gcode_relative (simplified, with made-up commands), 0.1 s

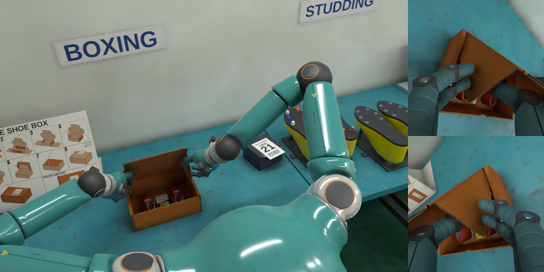R 512 -44 157, 63 29 -72, -31 -76 -58, 11, tips 0 -15 145, 12 11 146, -12 15 147. L 533 174 156, 57 -40 -71, 16 -80 58, 9, tips 0 14 145, 12 -10 145, -12 -14 145. Base. Camera -338 235 949, 75 -30 -59, -41 -91 -6

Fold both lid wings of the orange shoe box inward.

T1 G91 G1 X0.0 Y-0.3 Z-0.7 A0.0 B0.0 C0.0 S9.7
T2 G91 G1 X0.0 Y0.0 Z0.0 A0.0 B0.0 C0.0 S0.0
